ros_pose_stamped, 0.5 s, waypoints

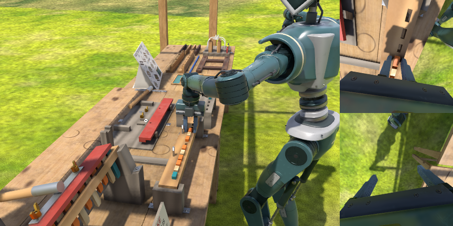R 266 -381 266, -1 0 -100, 64 77 -1, 110. L 296 408 109, 1 1 -100, -87 -50 -1, 26. Base. Camera -401 1260 703, 62 -66 -43, -73 -68 -3
right_pose: {position: {x: 0.2663, y: -0.3811, z: 0.2658}, orientation: {x: -0.340, y: -0.941, z: 0.002, w: 0.003}}
right_gripper: {position: 0.1100}
left_pose: {position: {x: 0.2960, y: 0.4076, z: 0.1091}, orientation: {x: -0.865, y: 0.501, z: -0.002, w: 0.005}}
left_gripper: {position: 0.0260}
base: {forward: 0.0000, left: 0.0000, turn_left: 0.000}

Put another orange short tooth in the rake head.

right_pose: {position: {x: 0.2665, y: -0.3811, z: 0.2659}, orientation: {x: -0.340, y: -0.941, z: 0.002, w: 0.003}}
left_pose: {position: {x: 0.3119, y: 0.3895, z: 0.1614}, orientation: {x: -0.865, y: 0.501, z: -0.002, w: 0.005}}
base: {forward: -0.0002, left: -0.0001, turn_left: 0.000}
